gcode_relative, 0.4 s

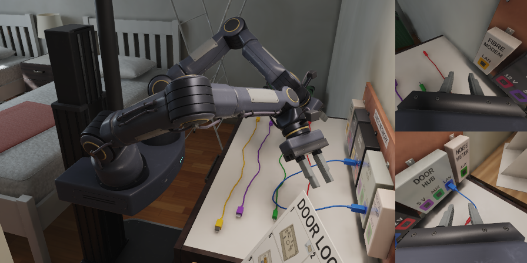R 631 -157 137, 54 -50 -67, -70 -71 -4, 34. L 631 260 137, 55 55 -63, 72 -69 2, 34. Base. Camera 547 -897 610, -27 85 -44, 95 30 0

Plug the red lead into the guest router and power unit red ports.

T1 G91 G1 X-9.4 Y19.8 Z-34.6 A1.3 B2.0 C-16.6 S34.5
T2 G91 G1 X-7.7 Y93.8 Z-26.5 A-1.0 B0.8 C16.4 S34.5
